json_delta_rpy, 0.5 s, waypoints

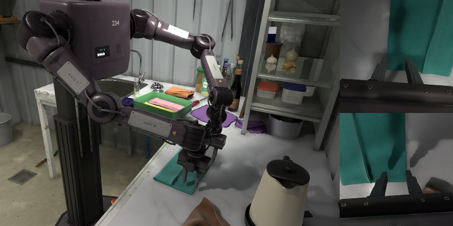R 507 36 34, -6 -1 -100, 99 15 -6, 38. L 484 220 35, -6 -1 -100, -99 -15 6, 38. Camera 873 -668 676, -51 75 -42, 82 58 5

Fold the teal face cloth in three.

{"right": {"position": {"x": 14.6, "y": 1.6, "z": -8.4}, "rotation": {"roll": -0.3, "pitch": 2.5, "yaw": -0.3}}, "left": {"position": {"x": 12.7, "y": 2.3, "z": -8.5}, "rotation": {"roll": -0.2, "pitch": 2.7, "yaw": -0.4}}}
